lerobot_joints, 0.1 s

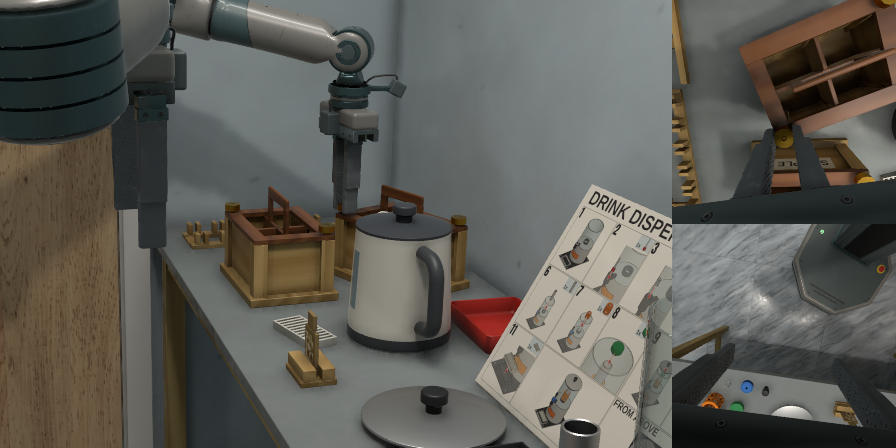R joints 83 43 -75 139 -86 100 -104, 406 -175 309, 0 0 -100, -35 94 0, 128. L joints 66 63 -77 71 82 -79 -146, 611 598 124, 0 0 -100, 45 -89 0, 23. Torso joints 776. Base. Camera 595 -1208 597, 0 96 -27, 100 1 3
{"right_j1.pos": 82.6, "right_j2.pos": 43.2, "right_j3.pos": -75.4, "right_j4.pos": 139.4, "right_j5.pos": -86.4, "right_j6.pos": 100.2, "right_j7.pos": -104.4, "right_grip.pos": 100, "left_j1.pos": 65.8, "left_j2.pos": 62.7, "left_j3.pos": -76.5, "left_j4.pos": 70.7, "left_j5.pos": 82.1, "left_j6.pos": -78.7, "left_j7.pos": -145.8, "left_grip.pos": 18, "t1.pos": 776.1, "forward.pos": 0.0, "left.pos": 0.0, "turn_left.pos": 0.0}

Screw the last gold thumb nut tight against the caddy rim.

{"right_j1.pos": 82.7, "right_j2.pos": 43.2, "right_j3.pos": -75.4, "right_j4.pos": 139.4, "right_j5.pos": -86.4, "right_j6.pos": 100.2, "right_j7.pos": -104.5, "right_grip.pos": 100, "left_j1.pos": 65.6, "left_j2.pos": 62.6, "left_j3.pos": -76.3, "left_j4.pos": 70.6, "left_j5.pos": 82.1, "left_j6.pos": -78.8, "left_j7.pos": -141.3, "left_grip.pos": 29, "t1.pos": 776.0, "forward.pos": 0.0, "left.pos": 0.2, "turn_left.pos": 0.0}
